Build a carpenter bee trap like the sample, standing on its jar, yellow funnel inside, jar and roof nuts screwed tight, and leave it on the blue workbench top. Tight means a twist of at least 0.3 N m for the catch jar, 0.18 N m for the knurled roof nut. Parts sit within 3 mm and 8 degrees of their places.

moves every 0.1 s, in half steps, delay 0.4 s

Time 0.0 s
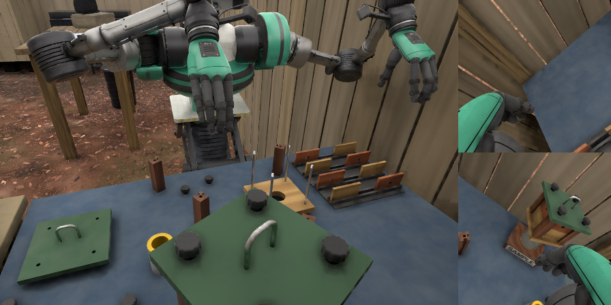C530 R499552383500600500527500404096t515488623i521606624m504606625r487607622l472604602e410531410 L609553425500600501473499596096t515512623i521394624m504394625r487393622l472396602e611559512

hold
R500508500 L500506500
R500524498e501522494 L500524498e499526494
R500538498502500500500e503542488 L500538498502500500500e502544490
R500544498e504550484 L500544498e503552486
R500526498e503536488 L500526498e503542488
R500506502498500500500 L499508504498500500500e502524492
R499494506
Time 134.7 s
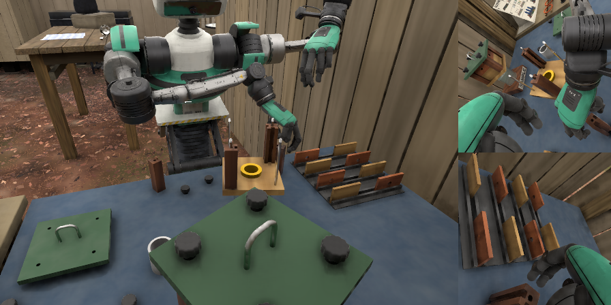C530 R542601437494599487590500457045t515517624i524577625m506578626r490540566l479540559e443559420 L561553444510599491563500578044t515483624i524424625m506424625r490460566l479461559e592543537

Rt500505500i500495500m500494500
hold
Rt500505500i500495500m500494500
Rt500504500i500495500m500494500
Rt500504500i500495500m500494500
Rt500504500i500495500m500494500
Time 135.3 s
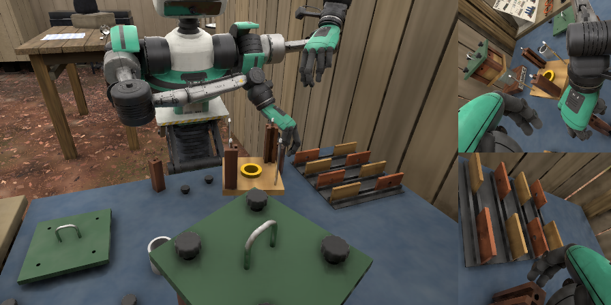C530 R542603437494599487590500457043t515518624i524576625m506576626r490540566l479540559e443561420 L561553444510599491563500578044t515483624i524424625m506424625r490460566l479461559e592543537

Rt500504500i500495500m500494500
Rt500504500i500495500m500494499
Rt500499500i500495500m500500499
Rt500503500i500499500m500498499
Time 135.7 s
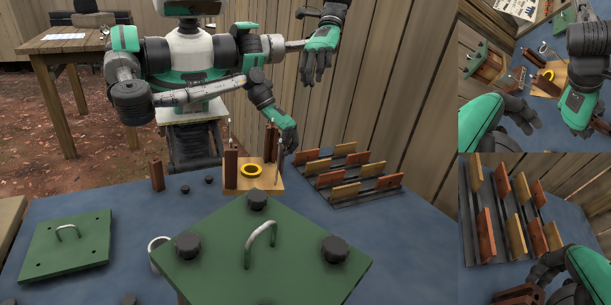C530 R542603437494599487590500457031t515523624i524570625m506569626r490540566l479540559e443561420 L561553444510599491563500578044t515483624i524424625m506424625r490460566l479461559e592543537

Rt501508498i500499499m500496498r500500499
Rt501513497i499497498m500494498r500500497l500500497
R498486499t501513497i499495499m500493498
R496462499500498500500i499495499r500500497e497476495
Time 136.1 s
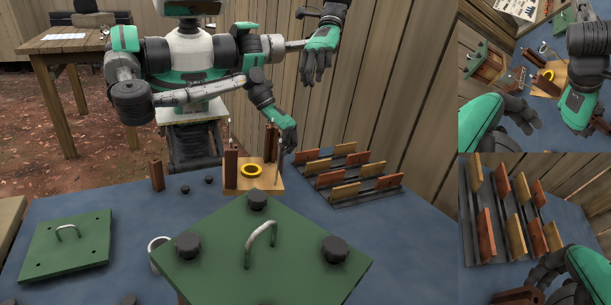C530 R542603437494599487590500457024t515524625i524564626m506564626r490540566l479540559e443561420 L561553444510599491563500578044t515483624i524424625m506424625r490460566l479461559e592543537

R490436492r500500497l501501498
R478418484500496500500t500508498i500497499m500494498l501501498
R469408479500492500500r500500497l500501498
R466404476500492500500l500500498
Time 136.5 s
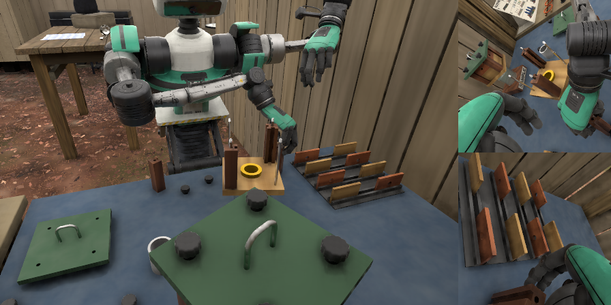C530 R542602437494599487590500457022t515526624i524564625m506564625r490540563l479540557e443561420 L561553444510599491563500578044t515483624i524424625m506424625r490460566l479461559e592543537

R467402474500492500500t501510498i499496499m499494498r500501497l500500498
R467402474500492500500t501512498l500501498e473456491
R466402476500492500500t501512497m499493497l500501498e475454494
R466402476500494500500t500510498m500494498r499501498
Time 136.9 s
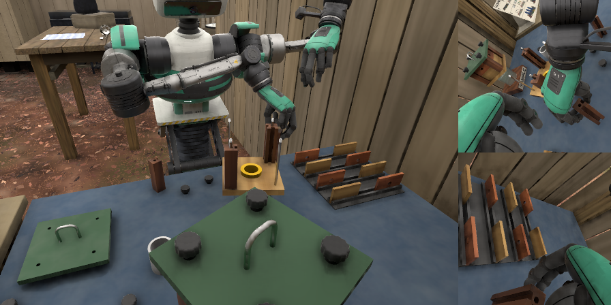C530 R538586434495599487592500460022t515526624i524563625m507564626r490540560l479541554e439553418 L561553444510599491563500578044t515483624i524424625m506424625r490460566l479461559e592543537

R467404474499494502500t500508498i500497499m500495498
R465404471499492502500r500501499
R467410461500490500500r500501500
R465420446500486500500
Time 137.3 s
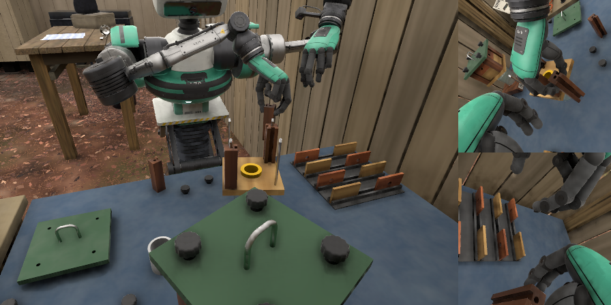C530 R530565428496599487594499466022t515526624i524564625m506564626r490541557l478541552e433545416 L561553444510599491563500578044t515483624i524424625m506424625r490460566l479461559e592543536

R472444427500482500500
R486472409500478500500t500510498
R506492401500478500500t500511497i499496499m500494498
R525498401500478500500t501512497m500493498r500501499
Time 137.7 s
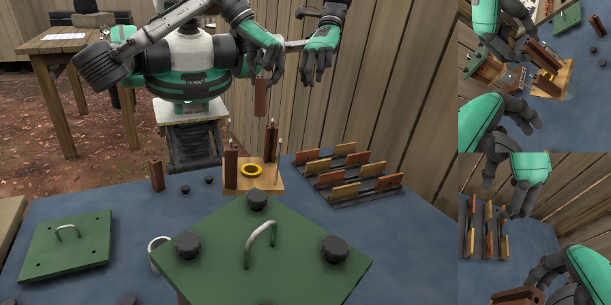C530 R523545422497599486596499471022t515526624i524563625m506564626r490542556l478542551e429537416 L561553444510599491563500578044t515483624i524424625m506424625r490460566l479461559e592543536

R540500406500480500500i499495499
R548500413498482499500
R542506432498486499500t500511497m499493497
R528518455498490499500
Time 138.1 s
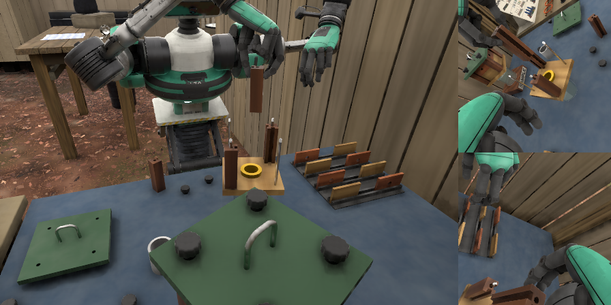C530 R520537404499599486599499486022t515526624i524563625m506564626r490542556l478542551e427536415 L561553444511599491563500578044t515483624i524424625m506424625r490460566l479461559e592543536

R515518475
R505510491
Rt500510498i500497499m500495498
R499498502498500499500t500508498
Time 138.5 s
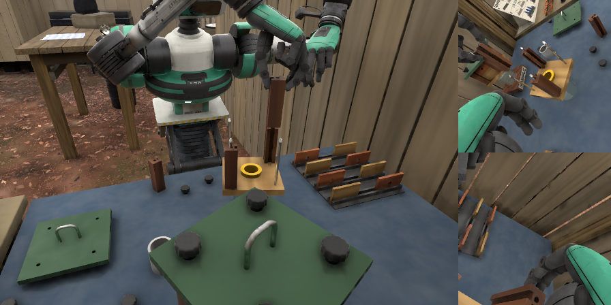C530 R528538386500599487600500500022t515527624i524563625m507564626r490543556l478542551e439533419 L561553444510599491563500578044t515483624i524424625m506424625r490460566l479461559e592543536

hold
hold
hold
R504504501497502501500
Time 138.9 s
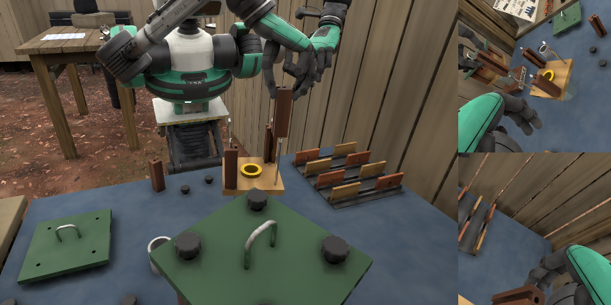C530 R530541382500599487600500502022t515526624i524563625m506563626r490543556l478542551e442533420 L561553444510599491563500578044t515483624i524424625m506424625r490460566l479461559e592543536

R508508503496502501500e496498499
R508506503
hold
hold
hold
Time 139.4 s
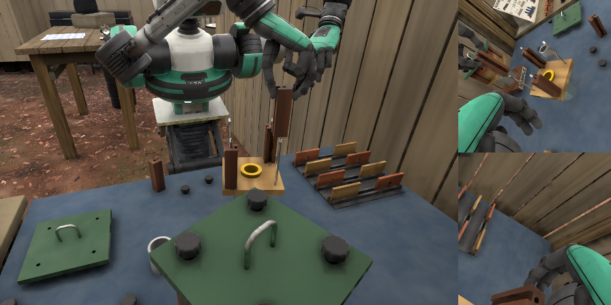C530 R530541382500599485600500501022t515526624i524563625m506563626r490543556l478542551e442533420 L561553444510599491563500578044t515483624i524424625m506424625r490460566l479461559e592543536

hold
R500500500498502499500
R500504500
R499508502
R499510502
R500510500
